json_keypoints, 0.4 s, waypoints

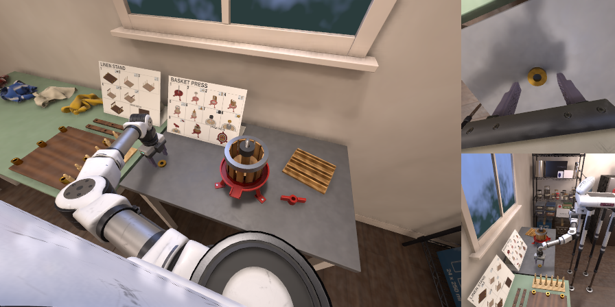R 606 511 43, 0 0 -100, 100 -9 0, 68. Base. Camera 242 25 692, 60 21 -77, 33 -94 0
{"arm": {"points": [606.5, 511.6, 162.6, 562.9, 515.2, 42.6, 650.1, 507.6, 42.6]}, "base": [0.0, 0.0, 0.000]}

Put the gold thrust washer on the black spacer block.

{"arm": {"points": [605.3, 510.1, 134.7, 562.0, 513.9, 14.6, 649.2, 506.3, 14.8]}}
